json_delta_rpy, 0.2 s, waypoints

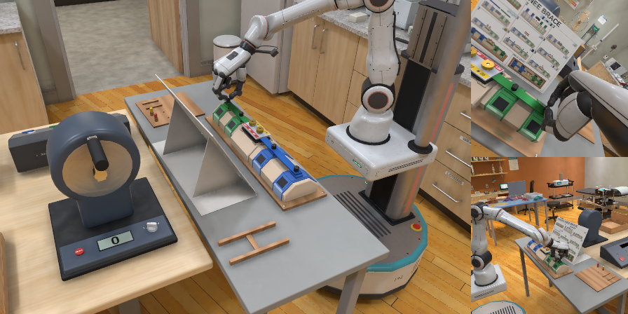R 564 -246 100, 10 3 -99, 99 13 11, 0, tips 25 51 155, 26 80 157, 9 63 92, -14 60 82, -31 58 74. Base. Camera 1108 1013 825, -34 -73 -59, -91 41 2

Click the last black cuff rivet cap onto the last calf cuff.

{"arm": {"position": {"x": -0.4, "y": -0.7, "z": -1.7}, "rotation": {"roll": -0.5, "pitch": -0.1, "yaw": 0.0}, "thumb": {"thumb_x": 0.0, "thumb_y": 5.0, "thumb_z": -2.0}, "index": {"index_x": 1.0, "index_y": -5.0, "index_z": -3.0}, "middle": {"middle_x": 0.0, "middle_y": 0.6, "middle_z": -0.3}, "ring": {"ring_x": -0.1, "ring_y": 0.1, "ring_z": -0.7}, "little": {"little_x": 0.2, "little_y": 0.5, "little_z": -0.4}}, "base": {"forward": 0.1, "left": 0.0, "turn_left": 0.0}}
